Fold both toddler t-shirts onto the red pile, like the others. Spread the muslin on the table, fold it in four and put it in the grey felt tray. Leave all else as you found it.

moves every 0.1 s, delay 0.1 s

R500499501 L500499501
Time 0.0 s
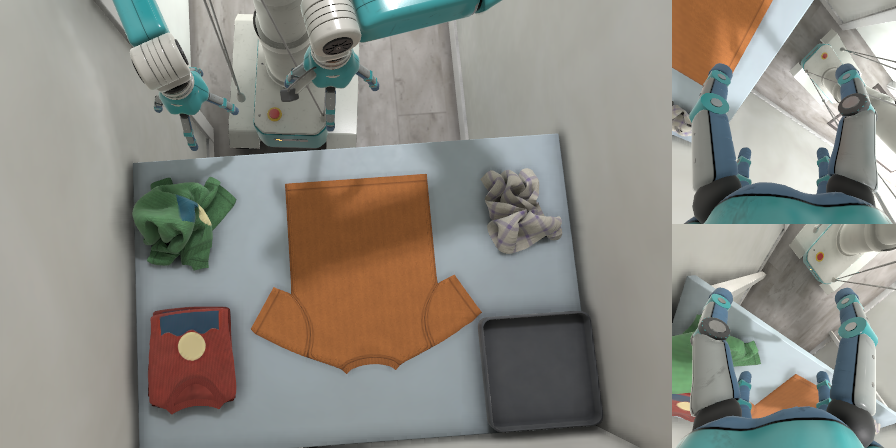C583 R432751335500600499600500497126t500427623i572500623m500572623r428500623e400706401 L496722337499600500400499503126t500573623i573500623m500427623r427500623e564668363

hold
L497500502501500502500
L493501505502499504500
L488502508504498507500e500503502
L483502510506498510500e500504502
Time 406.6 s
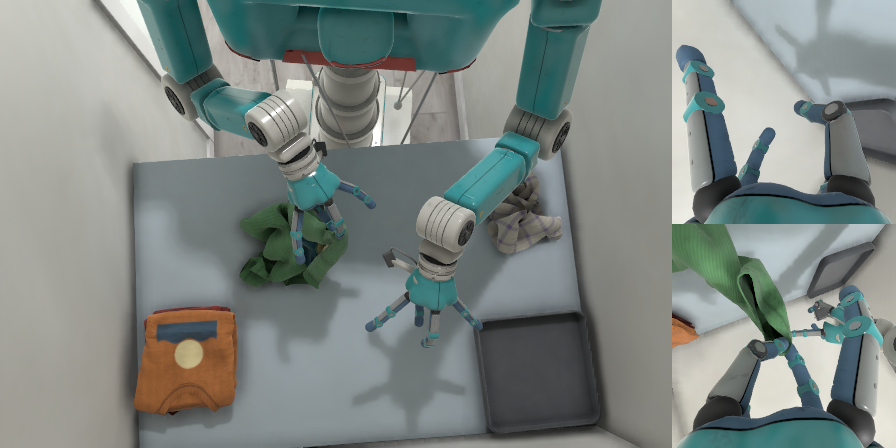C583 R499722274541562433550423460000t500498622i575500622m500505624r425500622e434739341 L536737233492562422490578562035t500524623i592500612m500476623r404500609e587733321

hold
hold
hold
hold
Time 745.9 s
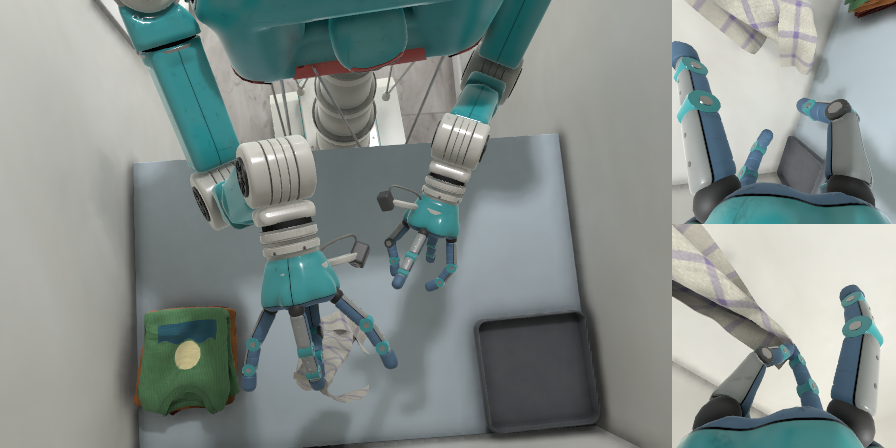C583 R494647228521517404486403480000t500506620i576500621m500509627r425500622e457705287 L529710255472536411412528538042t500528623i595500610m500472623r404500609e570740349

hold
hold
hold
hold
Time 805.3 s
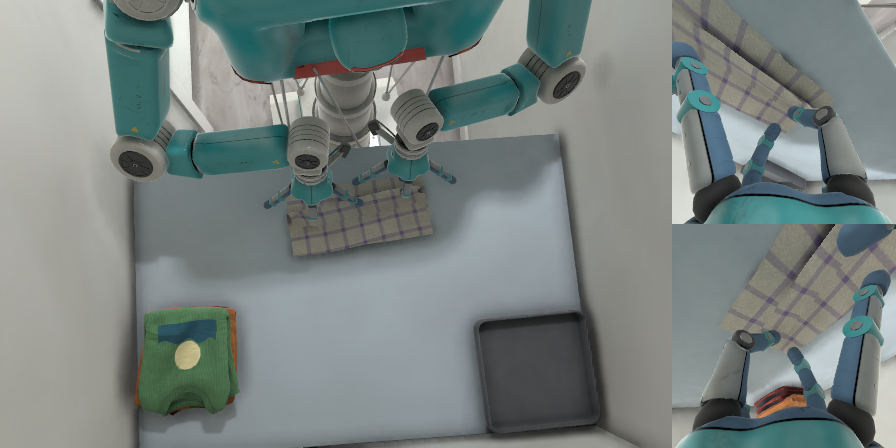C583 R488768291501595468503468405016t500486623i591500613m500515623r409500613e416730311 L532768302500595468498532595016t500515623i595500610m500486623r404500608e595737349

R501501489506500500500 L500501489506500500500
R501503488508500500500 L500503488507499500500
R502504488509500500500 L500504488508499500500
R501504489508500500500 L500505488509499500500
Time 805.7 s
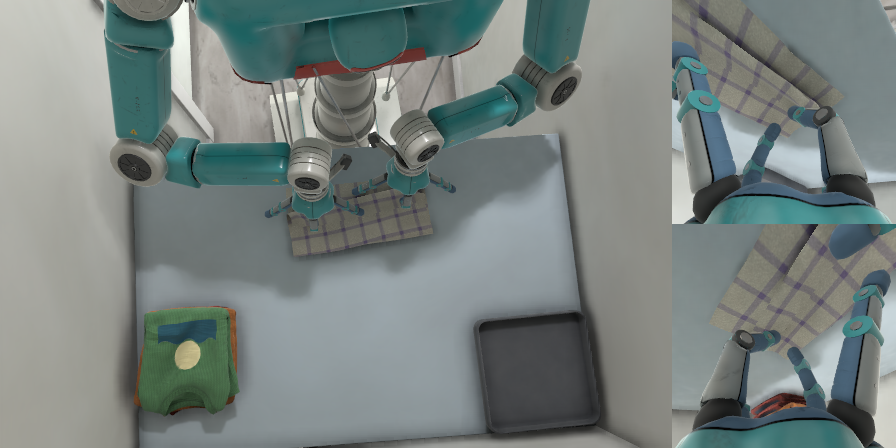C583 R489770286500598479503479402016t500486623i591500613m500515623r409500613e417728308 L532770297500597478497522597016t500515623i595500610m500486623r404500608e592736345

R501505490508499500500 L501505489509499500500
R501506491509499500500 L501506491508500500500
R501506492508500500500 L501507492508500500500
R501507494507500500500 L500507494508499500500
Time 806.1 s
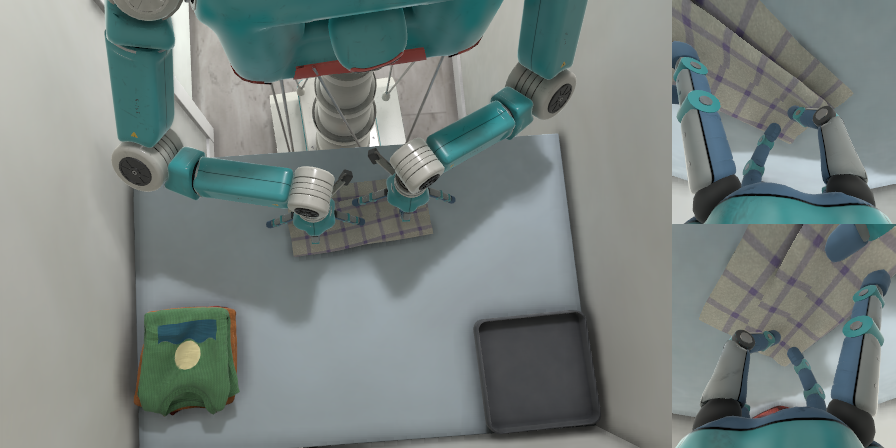C583 R489773282500600491504491400016t500486623i591500613m500515623r409500613e419727306 L532773293501600491496509600016t500515623i595500610m500486623r404500608e589735340

R500507496507500500500 L500507495507499500500
R499505497506500500500 L500506497505500500500
R500504498504500500500 L500503499504500501500
L500501500
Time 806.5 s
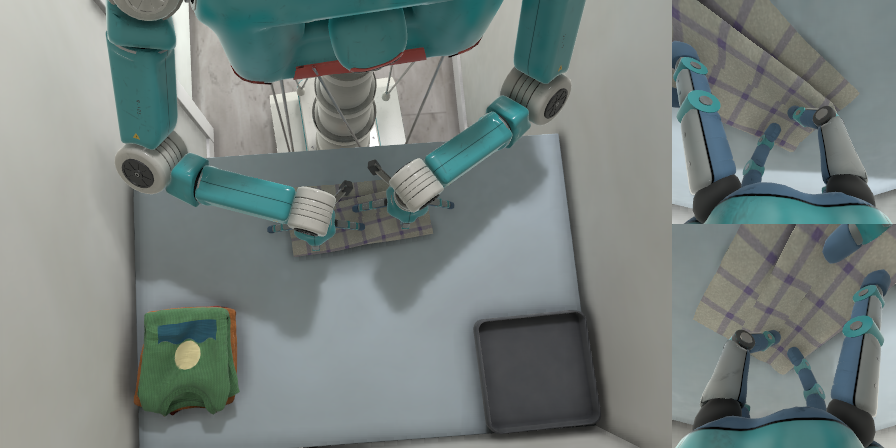C583 R489776281500600500504500400016t500486623i591500613m500515623r409500613e420727305 L532776292500600500496500600016t500515623i595500610m500486623r404500608e587734338

L500500500500500500500
hold
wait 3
R499499501
hold
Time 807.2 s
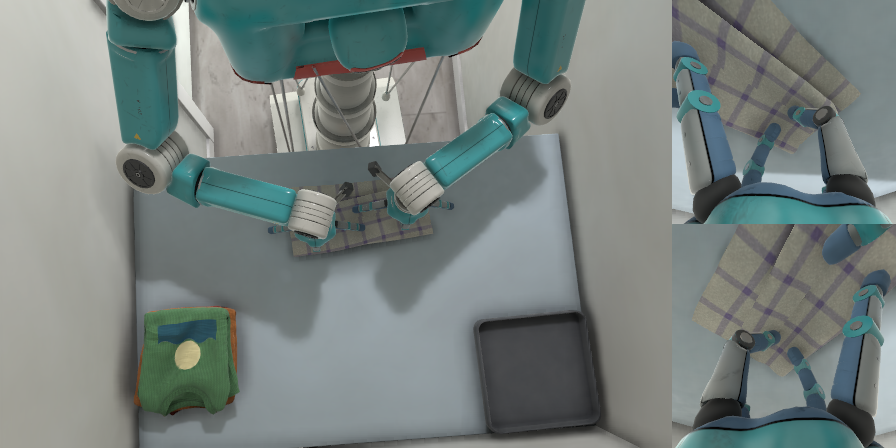C583 R489776281500600500504500400016t500486623i591500613m500515623r409500613e420727305 L532776291500600500496500600016t500515623i595500610m500486623r404500608e587734338

hold
hold
R500502502 L500502503
R500505503 L500505504500501500500
hold
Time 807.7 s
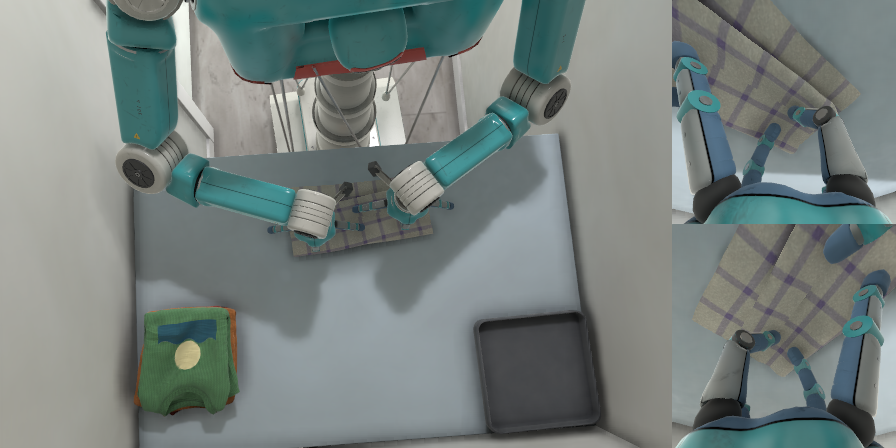C583 R489777281500600500504500400016t500486623i591500613m500515623r409500613e420728306 L532777292500600500496500600016t500515623i595500610m500486623r404500608e587734339

L500500502
R500499500
hold
hold
R500499501 L500500500
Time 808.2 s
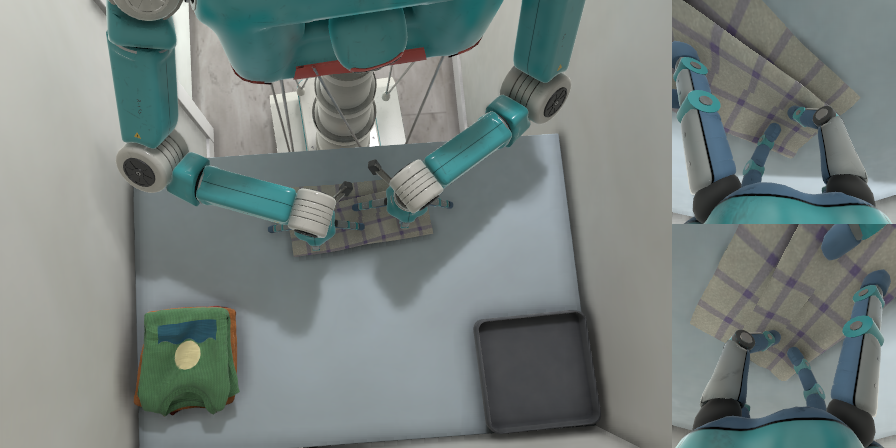C583 R489778282500600500504500400016t500486623i591500613m500515623r409500613e420728306 L532778293500600500496500600016t500515623i595500610m500486623r404500608e587734339

R500500501
R500501501 L499501501
R500501500 L499501501
hold
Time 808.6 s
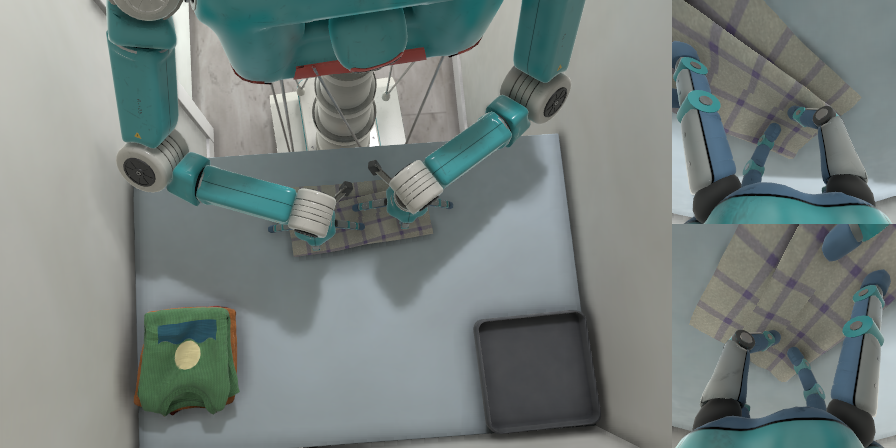C583 R489779282500600500504500400016t500486623i591500613m500515623r409500613e420728306 L532779293500600500496500600016t500515623i595500610m500486623r404500608e587735339

R500500501 L500500500
R500500501 L500501500
R500501501 L500501501
hold
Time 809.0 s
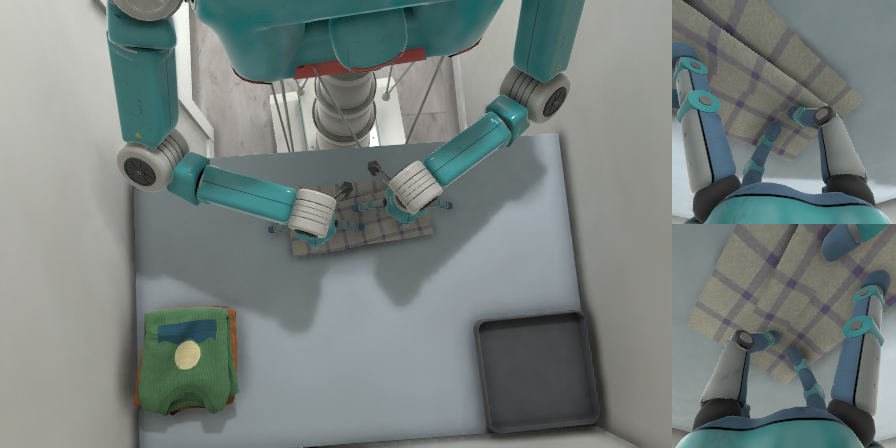C583 R489779282500600500504500400016t500486623i591500613m500515623r409500613e420728306 L532780292500600500496500600016t500515623i595500610m500486623r404500608e587735339

R500500501 L500500501
R500500500 L500500500
hold
hold
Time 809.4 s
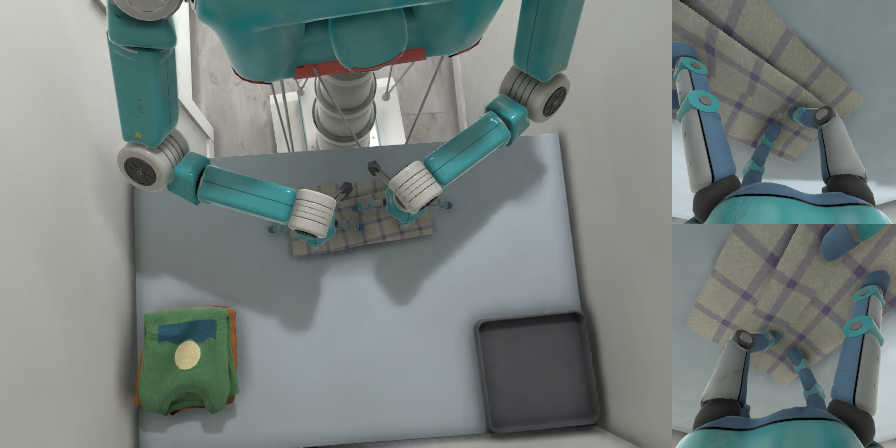C583 R489780282500600500504500400016t500486623i591500613m500515623r409500613e420728306 L532780293500600500496500600016t500515623i595500610m500486623r404500608e587735340

hold
R500499502t500491500m500508500 L500499502t500508500m500492500
R500500503t500483500m500517500 L500500503t500516500m500483500
R500501504t500476500m500524500 L500501504t500524500m500476500
R500501504t500474500m500528500 L500501504t500528500m500472500
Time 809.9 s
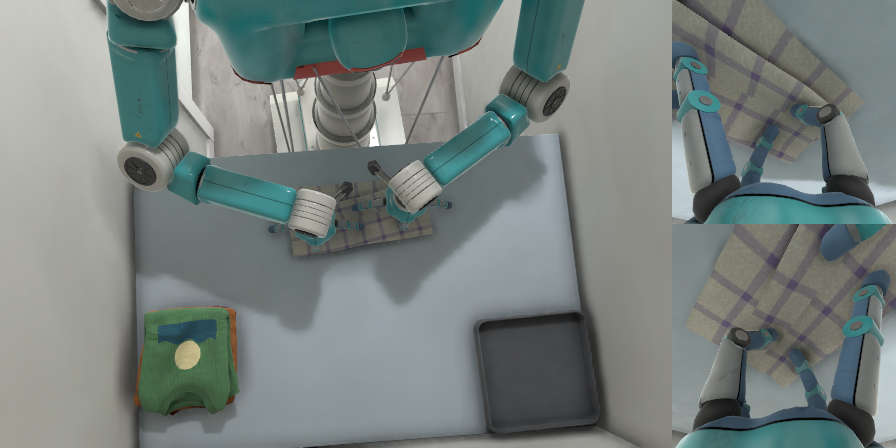C583 R489780282500600500504500400035t500475623i591500613m500524623r409500613e420728307 L532780293500600500496500600035t500525623i595500610m500477623r404500608e587735340

R500501504t500473500m500532499 L500501504t500533498m500472500
R499501504t500476499m500530498 L500501504t500530497m500475499
R499501504500500501500t500486499m500526497 L500500503t500523496m500478498
R499501503t500497500m500518497 L501500503t500506499m500484498
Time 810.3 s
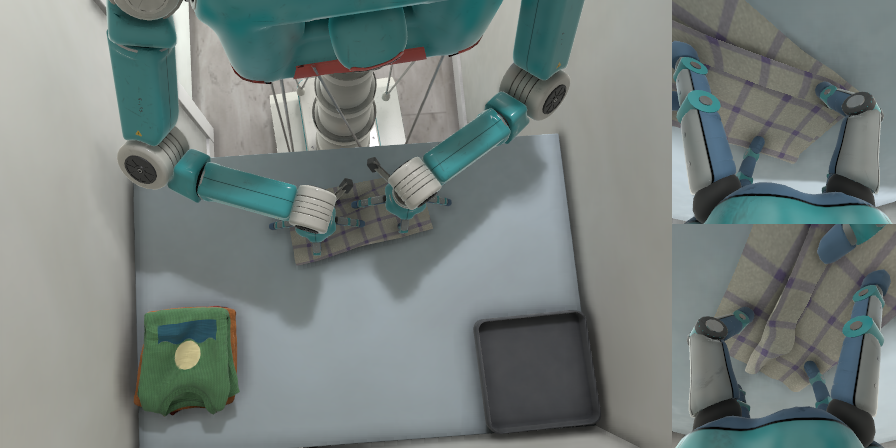C583 R489781284500600500504500400097t500444623i591500613m500555623r409500613e420729308 L532781295500600499497501600098t500560622i595500610m500448623r404500608e587735341

R500500503t500503501 L501500504t500494502
R500499504m500500501 L500500504t500490503m500502501
R499500504t500506500i505500496m500493502r495500495 L500500504t500492502m500507501
R499500504t500513500i503500497m500478504r496500497 L500501504
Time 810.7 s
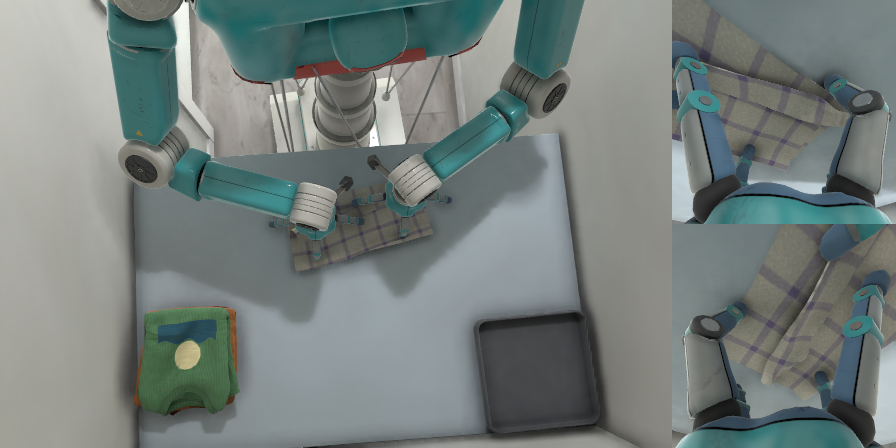C583 R489781285500600500504500400109t500444623i591500613m500567621r409500613e420729308 L532781296500600500496500600108t500559622i595500610m500438622r404500608e588736342

R499501504t500525497i501500499m500461499r498500498 L500502504t500498501i501500499m500510502
R500501504t500536492i497500502m500444489r501500501 L500502504t500482500i499500501m500531499r504500503
R499501505t500531490i496500503m500448485r505500503 L500501505t500468495i497500503m500550490r505500504
R499501504i496500503m500470488r505500504 L500501505t500466493i494500505m500550486r505500504
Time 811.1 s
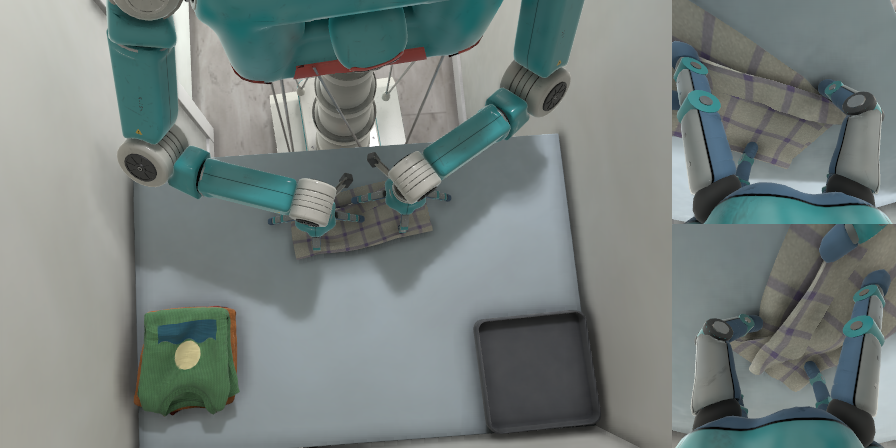C583 R489781287500600499504499400037t500474619i589500614m500525620r408500612e420730309 L532781297500600499497501600082t500548624i594500610m500452623r405500610e588736343

R500499504t500515497i497500502m500487495r505500504 L501501504i493500505m500530489r505500504
R500499504t500506503i498500502m500503505r506500504 L500499504t500485496i494500505m500513496r505500504
R500500504t500499506m500510509 L500499505t500495501i495500504m500498505r505500504
R499500504t500498505m500509507r503500502 L499500504t500500503i494500504m500493507r506500504
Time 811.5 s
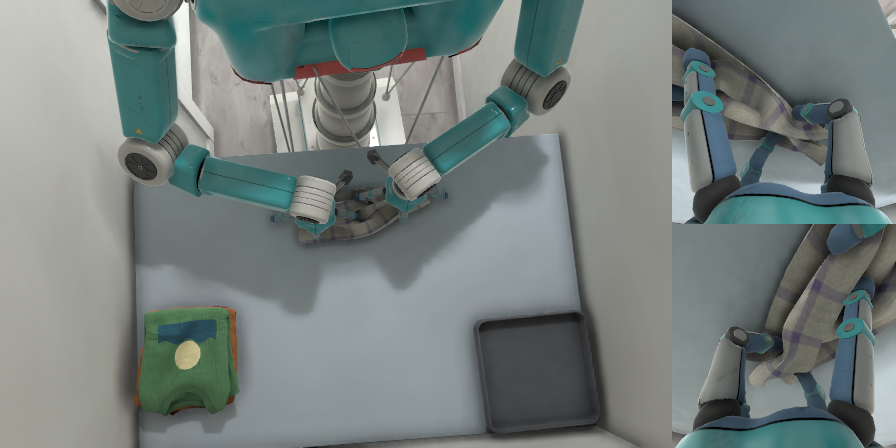C583 R489781288500600500504500400003t500491616i584500618m500508614r415500617e420730310 L532781299500600500496500600012t500517617i588500615m500492613r411500614e588737344

R500500504t500500504m500505505r503500502 L500501504t500503503i496500502m500493506r506500504
R500501504i501500499r502500501 L500501504t500500503i499500500m500497504r506500504
R500501504t500502502i502500498r499500499 L500501504i504500497m500498503r504500502
R499502504t500500502i503500498m500501502r496500497 L500501504t500501502i507500495m500498503r501500500
